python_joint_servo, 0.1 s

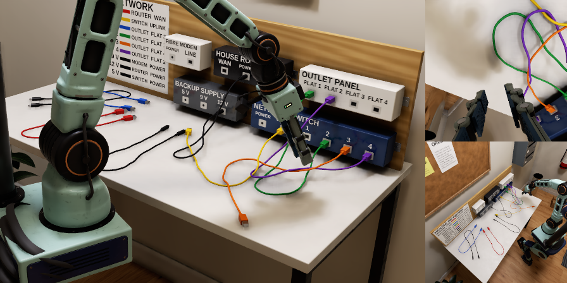R joints 1 9 -9 119 -3 27 10, 532 -94 919, 43 -12 -90, 29 96 1, 32. Torso joints 228. Base. Camera -345 -1007 1492, 52 75 -41, 83 -55 4
arm.servo_j([0.017, 0.150, -0.155, 2.068, -0.051, 0.469, 0.167])
arm.gripper.move(0.032)
torso.move(0.228)
base.move(0.000, 0.000, 0.000)

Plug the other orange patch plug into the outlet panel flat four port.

arm.servo_j([-0.092, 0.122, -0.223, 2.099, -0.230, 0.508, 0.511])
